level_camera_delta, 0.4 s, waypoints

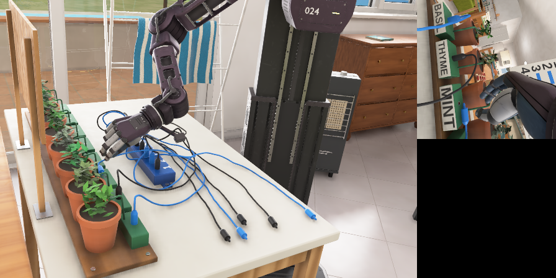R -193 437 858, -63 78 1, -40 -31 -86, 17, tips 13 24 105, 20 54 105, 6 54 105, -8 34 55, -18 33 50. Base. Camera 536, 4 40 92, 100 -9 0

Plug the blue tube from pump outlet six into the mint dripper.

R499504515487517478498t500501500i500500500m500500501r499500500l500499500 B500500500
